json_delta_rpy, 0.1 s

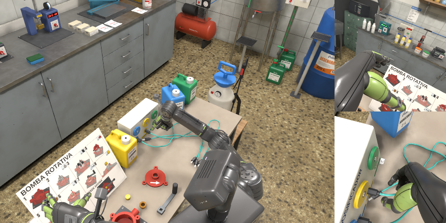R 645 -251 95, 32 49 -81, 15 -87 -46, 17, tips 15 24 124, 15 70 125, 6 43 73, -10 40 65, -21 39 59. L 336 340 405, 79 -33 -52, -48 -86 -18, 96, tips 15 12 123, 21 -106 124, 4 -106 125, -13 -107 122, -28 -104 102. Base. Camera -193 432 1180, 55 -50 -66, -64 -76 4

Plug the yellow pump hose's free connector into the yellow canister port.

{"right": {"position": {"x": -3.2, "y": -5.5, "z": 1.5}, "rotation": {"roll": -1.8, "pitch": -0.9, "yaw": 3.5}, "grip": 0.17}, "left": {"position": {"x": 0.2, "y": -0.5, "z": 0.1}}}
